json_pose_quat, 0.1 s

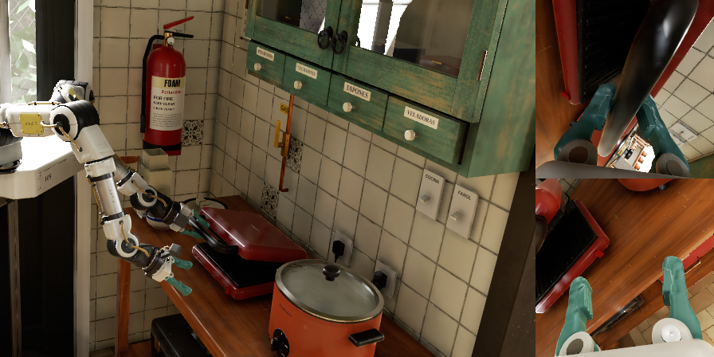R 604 -188 130, 69 48 -54, 35 -88 -32, 72. L 557 39 159, 76 41 -50, 36 38 85, 19. Camera 1091 -1546 959, -21 91 -35, 96 26 11
{"right": {"position": [0.604, -0.188, 0.130], "rotation": [0.229, -0.874, -0.090, -0.419], "gripper": 0.072}, "left": {"position": [0.557, 0.039, 0.159], "rotation": [0.288, 0.382, 0.779, 0.406], "gripper": 0.019}}

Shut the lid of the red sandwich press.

{"left": {"position": [0.548, 0.031, 0.116], "rotation": [0.290, 0.381, 0.774, 0.413]}}
